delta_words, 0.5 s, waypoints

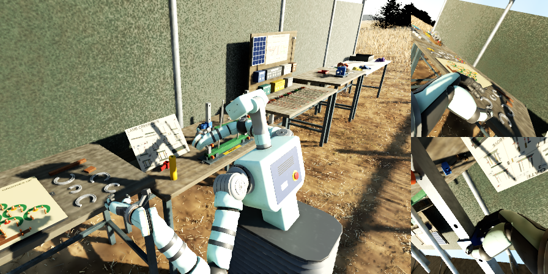R 0 625 1573, 66 -26 70, -73 0 68, 30, tips 12 16 104, 20 59 106, 5 59 105. L -322 571 750, -26 19 95, 97 5 25, 33, tips 12 -16 104, 20 -62 106, 5 -62 105. Base. Camera 883, -1 41 91, 100 2 0

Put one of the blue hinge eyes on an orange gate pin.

R down 92 near 1 tipaway 0 close 15t501516496i499492498m500493498 L right 0 tipaway 0 open 1t500500500i500501500m500500500 B500500500
